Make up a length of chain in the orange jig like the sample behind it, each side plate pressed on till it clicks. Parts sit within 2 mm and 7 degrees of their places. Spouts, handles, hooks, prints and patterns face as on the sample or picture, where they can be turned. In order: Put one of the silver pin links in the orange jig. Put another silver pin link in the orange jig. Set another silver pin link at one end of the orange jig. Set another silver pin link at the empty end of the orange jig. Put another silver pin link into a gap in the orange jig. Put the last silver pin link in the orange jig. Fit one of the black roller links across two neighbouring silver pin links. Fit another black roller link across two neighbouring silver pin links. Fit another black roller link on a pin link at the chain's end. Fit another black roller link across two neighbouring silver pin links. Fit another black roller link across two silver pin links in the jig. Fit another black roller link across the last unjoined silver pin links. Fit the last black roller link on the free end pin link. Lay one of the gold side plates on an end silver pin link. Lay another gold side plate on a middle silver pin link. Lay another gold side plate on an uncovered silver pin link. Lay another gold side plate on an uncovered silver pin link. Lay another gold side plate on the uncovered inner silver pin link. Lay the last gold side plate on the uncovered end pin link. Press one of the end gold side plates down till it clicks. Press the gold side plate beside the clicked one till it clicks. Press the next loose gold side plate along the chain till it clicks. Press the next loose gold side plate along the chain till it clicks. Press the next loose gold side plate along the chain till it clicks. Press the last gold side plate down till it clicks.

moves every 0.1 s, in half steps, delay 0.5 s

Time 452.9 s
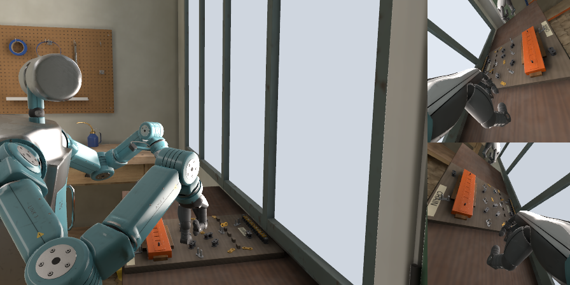C508 R485582458500600500537500593015t517526606i517568607m506543574e440567384 L457583575500600500425500566015t517475606i517432608m506457574e385572618

E472481
E444462
E424448
E424448
E445463
hold
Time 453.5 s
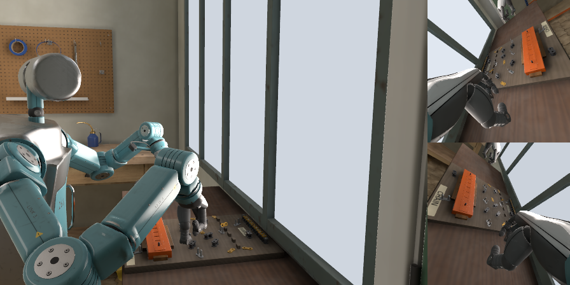C508 R485583458500600500537500593015t517526606i517568607m506543574e440567384 L457583575500600500425500566015t517475606i517432608m506457574e385572618

hold
hold
hold
hold
hold
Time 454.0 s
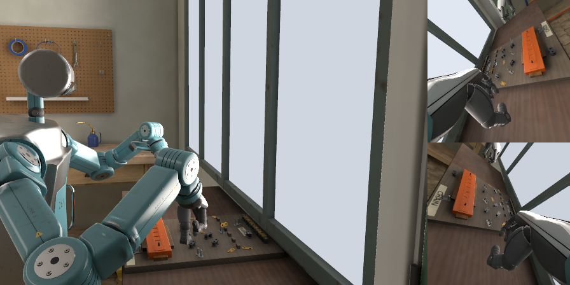C508 R485583458500600500537500593015t517526606i517568607m506543574e440567384 L457583575500600500425500566015t517475606i517432608m506457574e385572618

R502506511500508500500t500502500i500499500
R505512522500516500500t501505500i501496500
R509522539500532498500
R511532556502544499500i500496500
R515538567502554499500t500500499
R516540572502558499500t500508496i501491496m500500498
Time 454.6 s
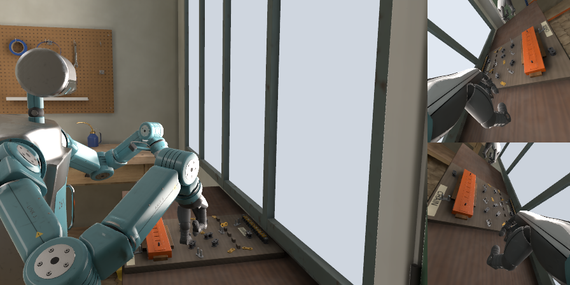C508 R485583459500600500539500592014t517526606i517568607m506543574e440568385 L457583575500600500425500566015t517475606i517432608m506457574e385572618

R513536567503556497500t500501500i500499500m500501500
R512532554503552497500t501506498i501493498m500500499
R508528537502532499500t500497502i499504502m500500501
R505524522500512498500
R502516509
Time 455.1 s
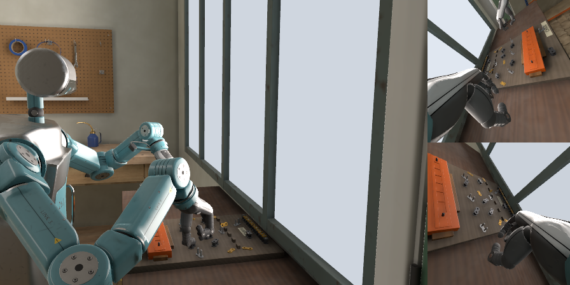C508 R488593476501600501576498565002t518534604i519559606m506543573e445576396 L457583575500600500425500566015t517475606i517432608m506457574e385572618

hold
R500502500
hold
hold
R500506500
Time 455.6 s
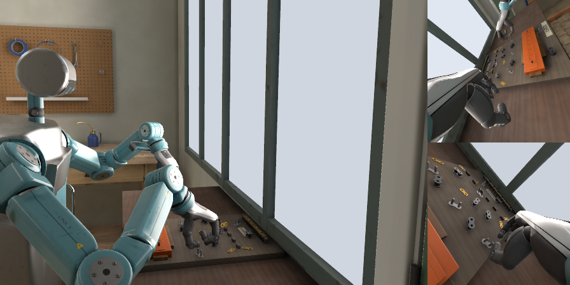C508 R490599483503600502587497549006t518532606i518562607m506543574e447582407 L457583575500600500425500566015t517475606i517432608m506457574e385572618

R500512500
R500518500
R500522500
R499522498
R500516498
R500508500
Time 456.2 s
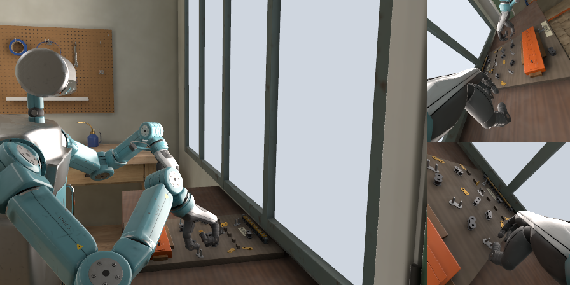C508 R490600483503600502587497549006t518532606i518563607m506543574e447583407 L457583575500600500425500566015t517475606i517432608m506457574e385572618

hold
hold
hold
Rt500503500i500498500
Rt500505500i501495500
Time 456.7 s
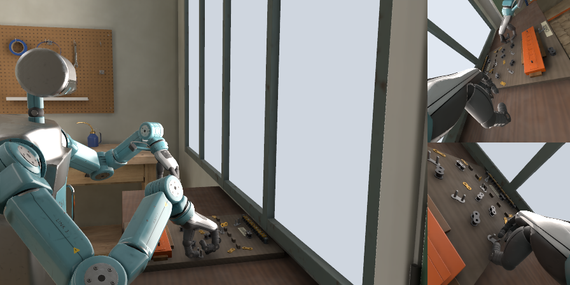C508 R490605483503600502587497549006t518532606i518563607m506543574e445585406 L457583575500600500425500566015t517475606i517432608m506457574e385572618

hold
Ri501495500
Ri500495500
Rt500501500i500495500
Rt500501500i500495500
Rt500498500i500499500
Rt500501498i500498498m500500499
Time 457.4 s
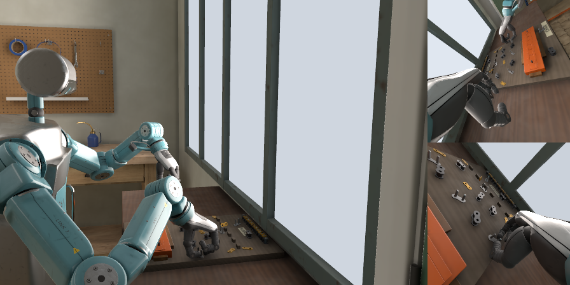C508 R490604483503600502587497549000t518537606i519557608m506543574e445585406 L457583575500600500425500566015t517475606i517432608m506457574e385572618

Rt501503497i501497497m500500497
hold
Rt501504499i501497499m500500497
Rm500500497
Ri500497499m500500497
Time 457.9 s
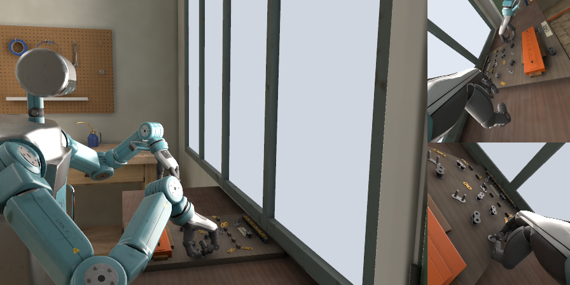C508 R490604483503600502587497549000t518536606i519554607m506543573e445585406 L457583575500600500425500566015t517475606i517432608m506457574e385572618

Rt500503499m500500497
R500498500m500500497
R498492501
R493482504500502500500m500500497
R476478513501512502500
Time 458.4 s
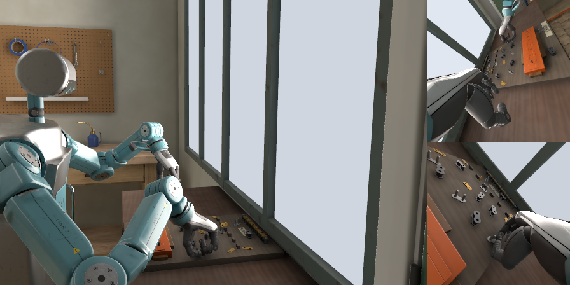C508 R490604483503600502587497549000t518537606i519553607m506544569e445585406 L457583575500600500425500566015t517475606i517432608m506457574e385572618

R459478523501522504500
R439482533501532506500m500501498
R427484540501538506500
R429486540502536507500e526498570
R435488538502530507500e566430534
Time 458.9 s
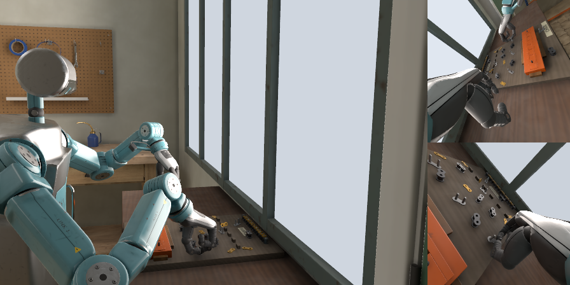C508 R487601484502600502589497546000t518537606i519553607m507544564e446585408 L457583575500600500425500566015t517475606i517432608m506457574e385572618

R441490531501530506500e590372520
R445492524501534506500e582356534
R452496521502532507500e557380547
R465504516501520504500e528432540
R477510511501508504500e508474525
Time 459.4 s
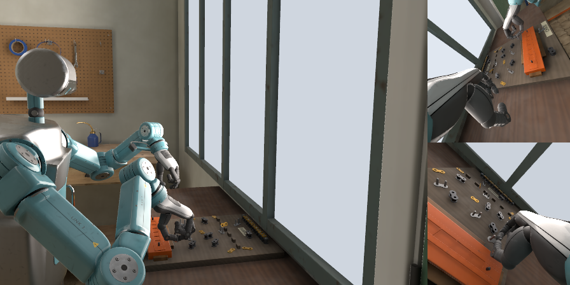C508 R470597494498600504598501518000t518537606i519553607m507545563e454582423 L457583575500600500425500566015t517475606i517432608m506457574e385572618

R488510505e504488509
R497506503e503490503
R500502500500500500500e502492500
hold
hold
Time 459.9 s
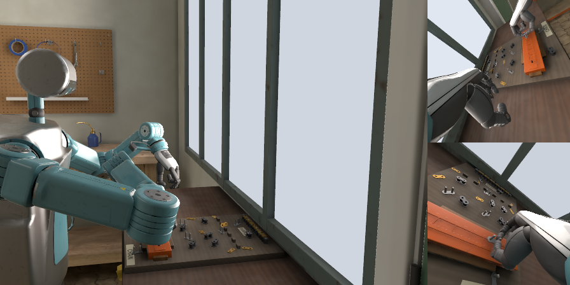C508 R459597499496600505600504497000t518537606i519553607m507545562e466558432 L457583575500600500425500566015t517475606i517432608m506457574e385572618

hold
hold
R498502500499500498500e501494504
R498502500499502496500e502486507
R500504500e503484505
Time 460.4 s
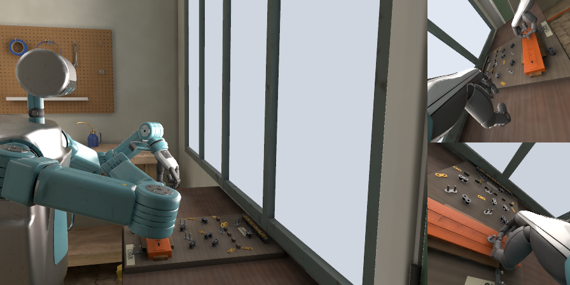C508 R458598499496600506600505497000t518537606i519553607m507545562e467557432 L457583575500600500425500566015t517475606i517432608m506457574e385572618

R502506499e504484499
R507508498e503486495
R507506498e503484497
Re502484499
R500502500
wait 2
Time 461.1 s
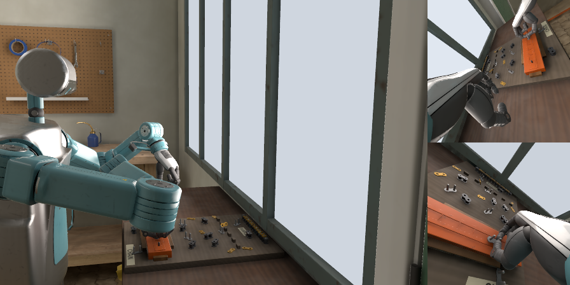C508 R458599499497600505600503496000t518537606i519553607m507545562e468553433 L457583575500600500425500566015t517475606i517432608m506457574e385572618

Rt500502499
Rt500501500i500499500
Rt500499500i500501500
Rt500498500i500502500
Rt500498500i500503500
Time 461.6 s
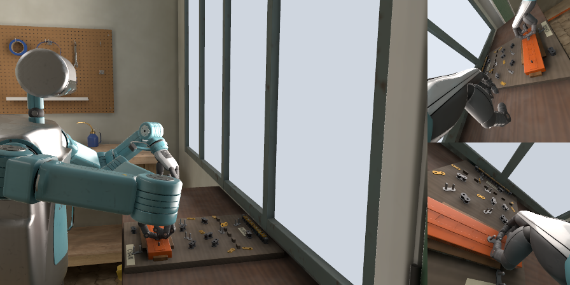C508 R459600499498600505600503496000t518537606i519553607m507545562e468551433 L457583575500600500425500566015t517475606i517432608m506457574e385572618

Rt500497500i499503500
Rt500493500i498510500m500499503
Rt500490501i498516500m500499506
Rt500494500i498515500m500500506
Rt500497500i499507500m500500506
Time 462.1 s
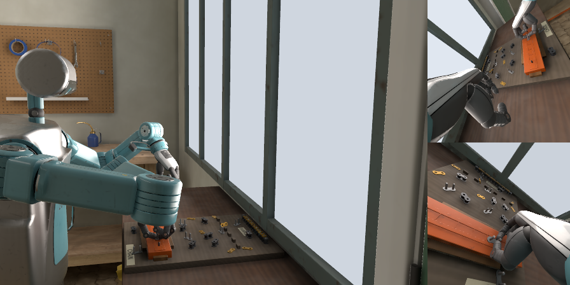C508 R459600499497600505600503496000t517535606i519554607m507545562e468551433 L457583575500600500425500566015t517475606i517432608m506457574e385572618

Ri500499501m500500506
hold
R500496500e501486502
R500484500i500499500e503468505
R503472503e505450505
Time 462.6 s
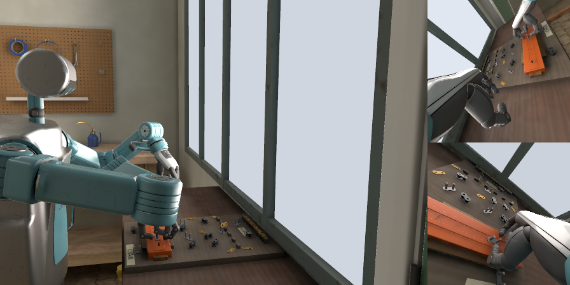C508 R459600499497600505600503496017t517526606i517571607m507544569e468551433 L457583575500600500425500566015t517475606i517432608m506457574e385572618

R518460511m500500501e505430505
R538458522498498500500e502418507
R564472534497496497500e499438512
R582488544497496495500e498472516
R591496551e499492522
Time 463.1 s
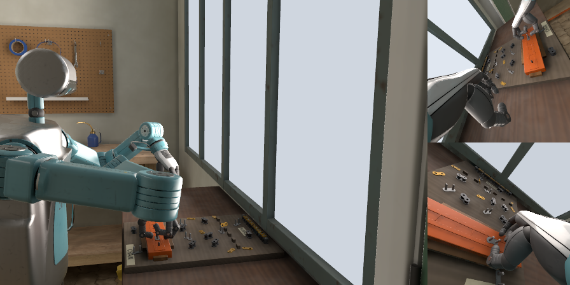C508 R459598499498600505600503496015t517526606i517568608m507544574e469545433 L457583575500600500425500566015t517475606i517432608m506457574e385572618

R592500553499496498500e499500529
R594502554497496495500e500510535
R593502551497496495500e498518541
R587502550499496496500e496516540
R576508543499496496500e496514542
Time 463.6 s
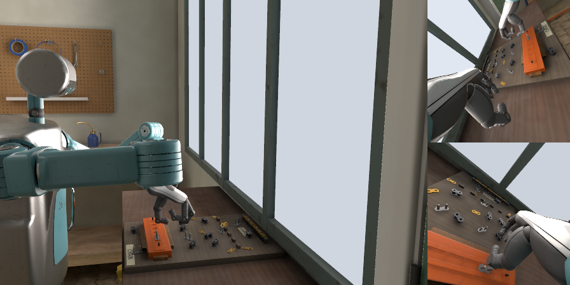C508 R474591507499600503600501498015t517526606i517568608m507544574e469532437 L457583575500600500425500566015t517475606i517432608m506457574e385572618

R556524532499498496500e496518534
R537536519499498496500
R519536509
R505528503
R500516502
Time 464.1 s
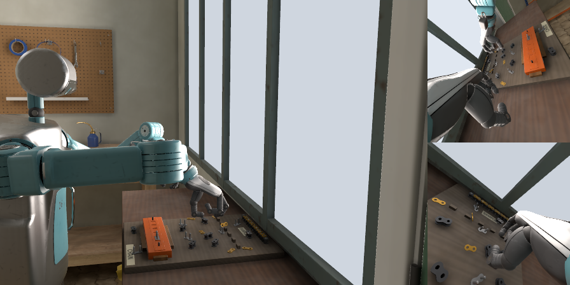C508 R499591521502600500600498502015t517526606i517568608m507544574e468535448 L457583575500600500425500566015t517475606i517432608m506457574e385572618

R500506500
hold
hold
R500506500t500503501i500496500
R498512500t500505501i501495500
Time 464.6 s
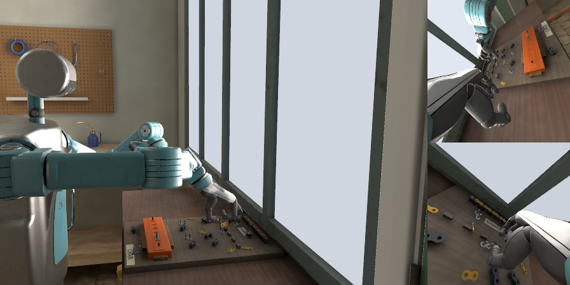C508 R505598524504600500600496502015t517526606i517568608m507544574e468540451 L457583575500600500425500566015t517475606i517432608m506457574e386572618

R498520500t500504500i501495500
R498524500t500503500i500495500
R500522500i500495500
R500516500t500502500i500495500
Rt500503500i501495500
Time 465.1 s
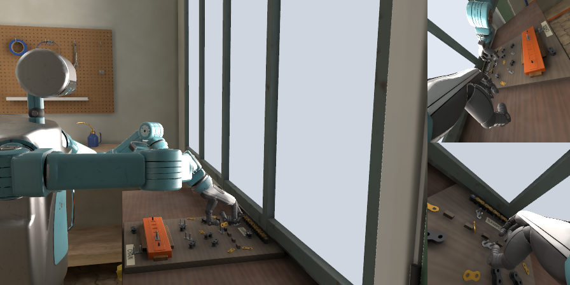C508 R504600524504600500600496502011t517528607i517565608m507544574e468540451 L457583575500600500425500566015t517475606i517432608m506457574e385572618

Rt500503500i501495500
Rt500503500i500495500
Rt500503500i500495500
Rt500503500
Rt500504500i500499500
